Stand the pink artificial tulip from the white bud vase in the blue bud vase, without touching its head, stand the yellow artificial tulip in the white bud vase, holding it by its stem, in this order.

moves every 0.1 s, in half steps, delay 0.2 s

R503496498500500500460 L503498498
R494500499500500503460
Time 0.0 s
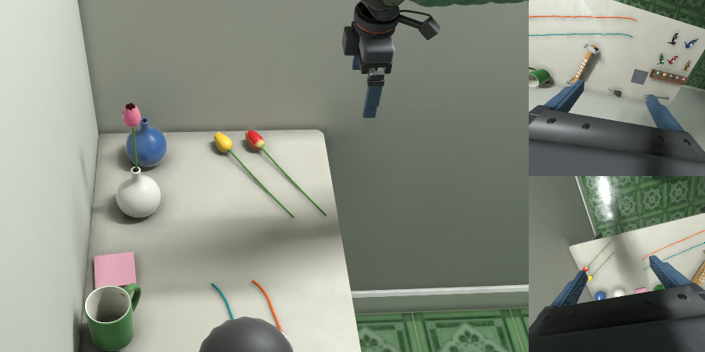C548 R552722503500600500508500400110e674687535 L506715338500600500508500400110e591677245

R481508502501500507460
R458522505498502514460
R435534508497504522460
R417544512498504527465 L502496499
R409548513498504530500
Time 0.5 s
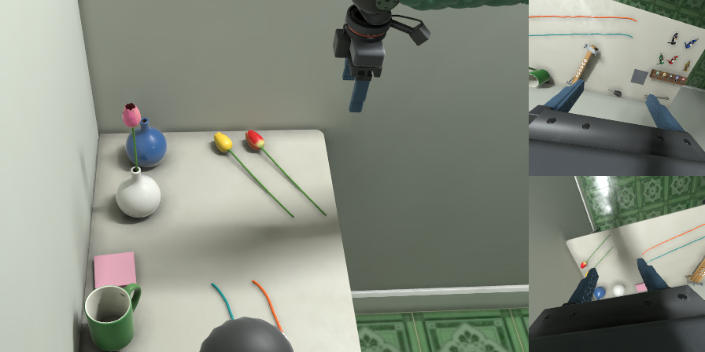C548 R543727504491600499507500400070e671689535 L506715338500600500508500400110e591677245

R404548514498504532500
R403548515499504534500
R401548514500504536500
R403546513499504534500
R404546514499504534500
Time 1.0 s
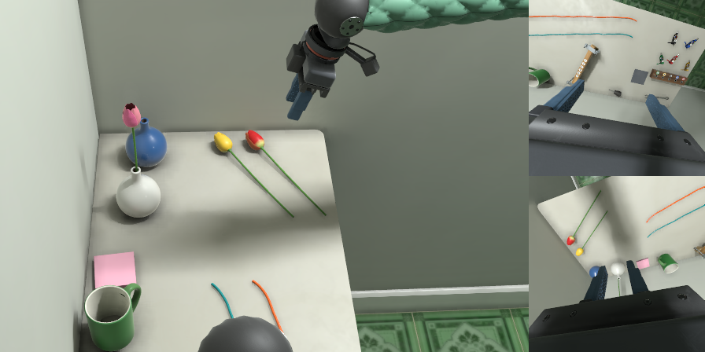C548 R518740508465594498503499400035e662693535 L506715338500600500508500400110e591677245

R401546514500506536500
R401548514500506536500
R403546515499504534500
R403546515499504534500
R404546514500504533500
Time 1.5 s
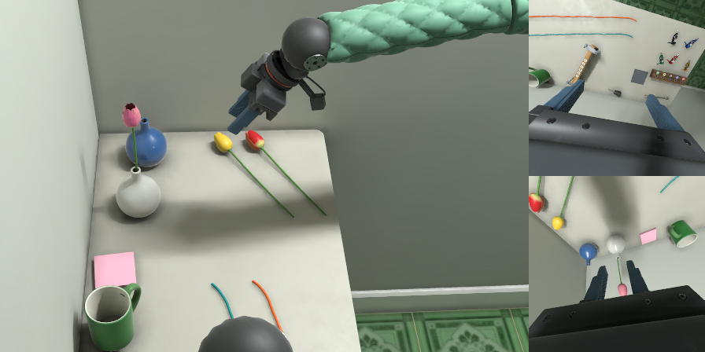C548 R492754512440580499499499400035e651695532 L505715338500600500508500400110e591677245

R407546512501504530500
R410546512501504527500
R419542507500504523500
R434536504500502516500
R453528501500502510500
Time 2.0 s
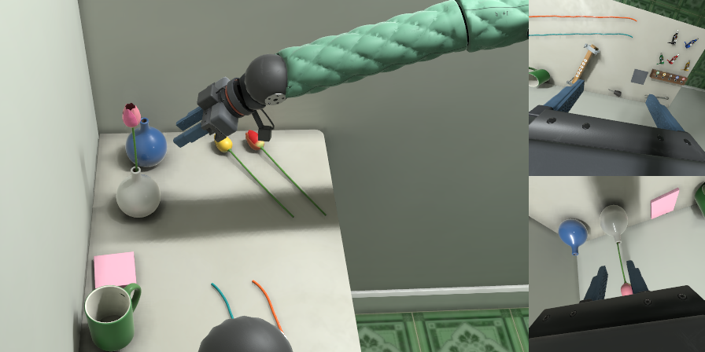C548 R468767516423564502496498400035e633696525 L505715338500600500508500400110e591677245

R469518499
R486506498
R498500497
hold
hold
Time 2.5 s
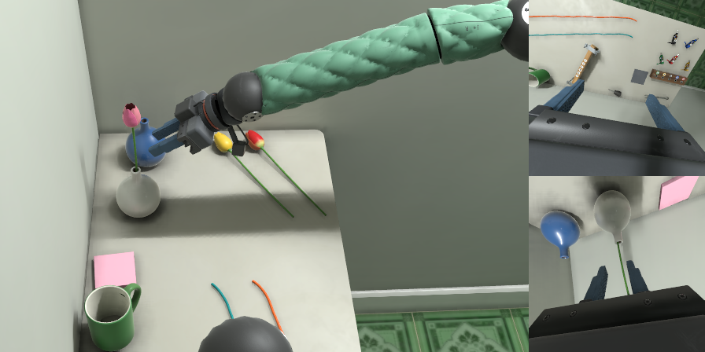C548 R460772517420560502496498400035e625698521 L506715338500600500508500400110e591677245

R502496496
R498504494
R490514490
R480526488499498498500 L503498498
R473532488
R471534492
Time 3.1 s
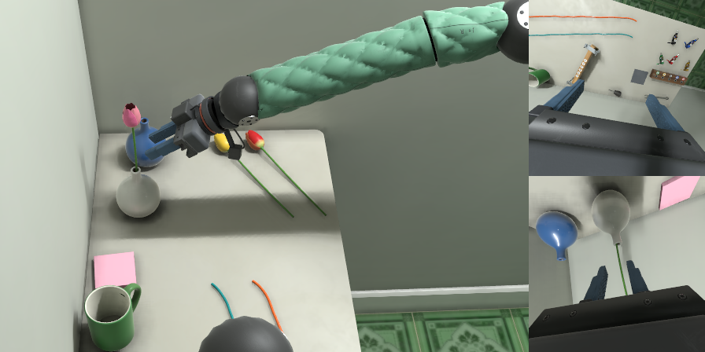C548 R457775515420561501496497400035e621699519 L506715338500600500508500400110e591677245

R473528491
R481516495
R488508497
R495500497
hold
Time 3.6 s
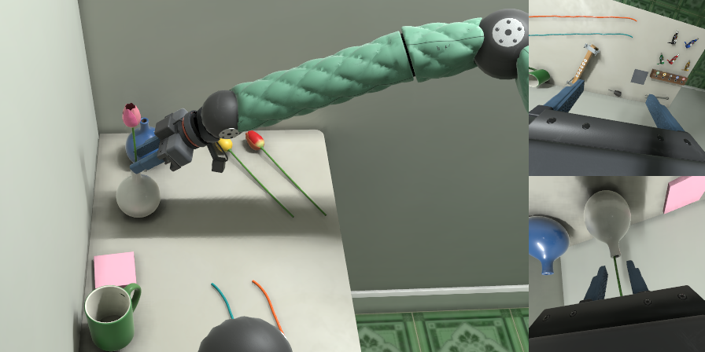C548 R450783515421561501496497400035e614704516 L506715338500600500508500400110e591677245

hold
R505494496502500499465
hold
hold
hold
R503492498
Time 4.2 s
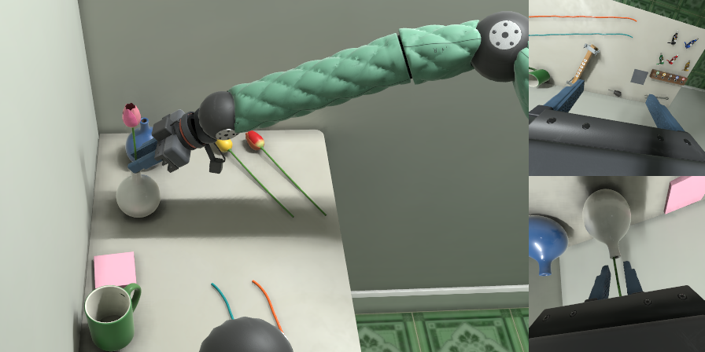C548 R449783515421562501497498400004e613704515 L506715338500600500508500400110e591677245

R503480498
R505464496
R505440496
R505424496
R504410499
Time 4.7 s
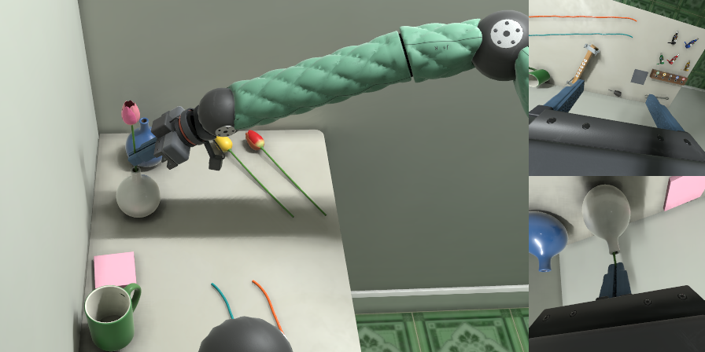C548 R449779515421562501497498400002e615703516 L506715338500600500508500400110e591677245

R504412499
R503418500
R503430500
R503446498
R503464498
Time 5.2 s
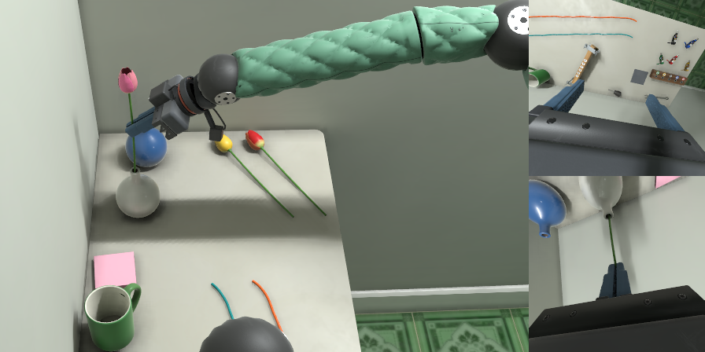C548 R449759515421562501497498400002e619698517 L506715338500600500508500400110e591677245

R503482498
hold
hold
hold
hold
R506492498
